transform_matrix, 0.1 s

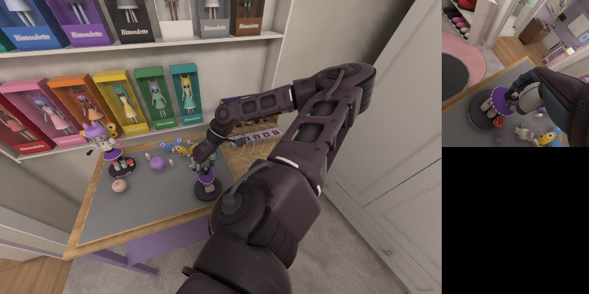R 250 -376 943, 0 2 -100, 57 82 2, 18, tips 13 24 104, 19 55 105, 5 55 105, -9 36 47, -18 35 43. Base. Head -68 43. Camera 80 -110 1358, 28 -66 -70, -93 -38 -1
matrix: -0.824 0.567 0.002 0.250 0.567 0.824 0.017 -0.376 0.008 0.015 -1.000 0.943; gripper: 0.018; thumb: 0.013 0.024 0.104; index: 0.019 0.055 0.105; middle: 0.005 0.055 0.105; ring: -0.009 0.036 0.047; little: -0.018 0.035 0.043
base: 0.000 0.000 0.000
head: -1.184 0.756

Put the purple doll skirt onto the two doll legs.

matrix: -0.824 0.567 0.003 0.250 0.567 0.824 0.016 -0.375 0.007 0.015 -1.000 0.936; gripper: 0.003; thumb: 0.015 0.041 0.099; index: 0.018 0.046 0.102; middle: 0.005 0.048 0.102; ring: -0.009 0.035 0.047
